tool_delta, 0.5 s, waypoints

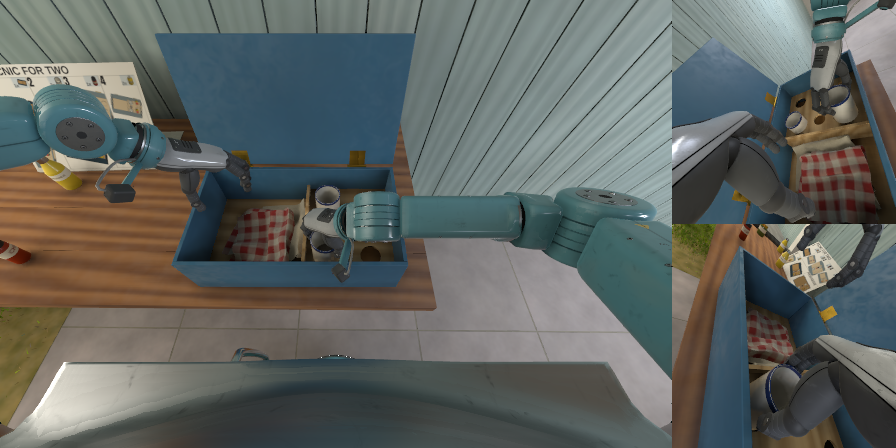R -26 504 272, 3 100 4, -77 -1 64, 59, tips 15 10 124, 21 83 125, 4 85 126. L -219 390 317, 0 100 -1, -82 0 -58, 76, tips 15 -1 125, 21 -92 125, 5 -92 126. Base. Head 0 57. Camera 627, 0 84 54, 100 0 0

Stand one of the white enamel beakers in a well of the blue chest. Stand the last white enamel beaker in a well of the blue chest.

R501500525500500500485t500512499i499492499m500495499 L500500500500500500501t500500500i500500500m500500500 B500500500 E499499
